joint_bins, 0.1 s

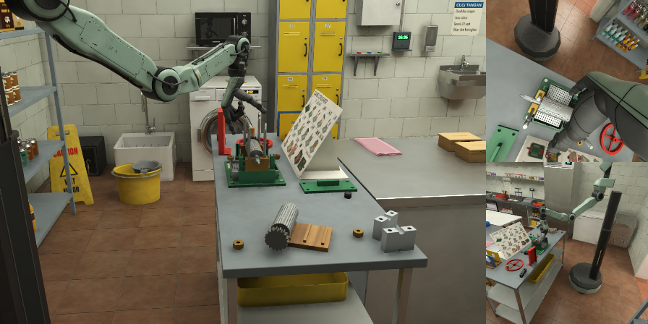R joints -40 48 64 1 -111 -128, 620 400 1074, 59 -11 -80, -78 18 -59, 81, tips 19 -12 148, 19 124 149, 8 52 90, -13 48 80. Torso joints 773. Base. Camera 432 -1122 1460, 11 94 -33, 99 -11 0

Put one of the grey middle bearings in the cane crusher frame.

132 130 130 132 126 138 178 128 128 128 128 128 128 128 128 128 128 128 128 128 128 128 128
